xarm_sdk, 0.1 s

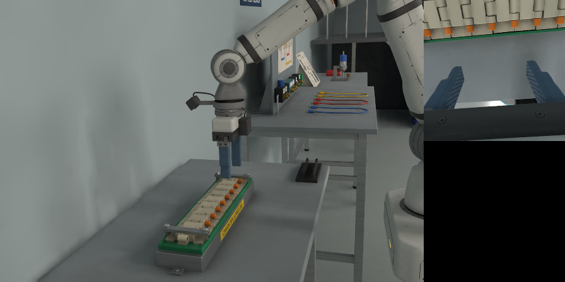R 516 159 163, 1 0 -100, -4 -100 0, 75. Camera 273 1074 476, 29 -92 -26, -96 -28 -6
arm.set_servo_cartesian([516.4, 158.7, 162.8, -179.9, -0.4, -2.4])
arm.set_gripper_position(582)

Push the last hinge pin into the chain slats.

finish()
